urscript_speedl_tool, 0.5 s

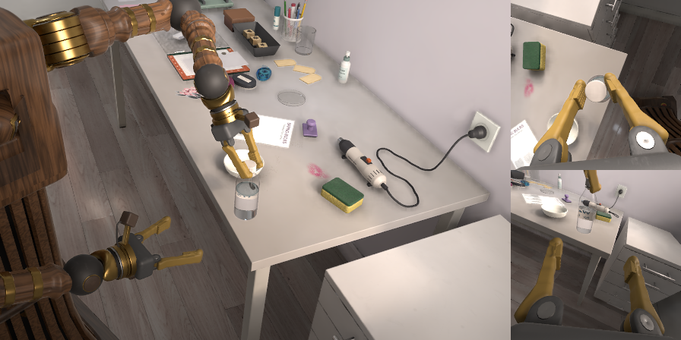R -92 766 722, 75 18 64, 65 0 -76, 100. L 45 696 888, 46 84 -28, -53 1 -85, 29. Camera 865, 5 62 78, 100 -8 0

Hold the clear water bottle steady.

speedl(in_tool([0.000, 0.000, 0.000, 0.00, 0.00, 0.00]), a=5) # right
rq_move(0) # right
speedl(in_tool([0.006, 0.208, 0.003, -0.23, 0.00, 0.35]), a=5) # left
rq_move(193) # left
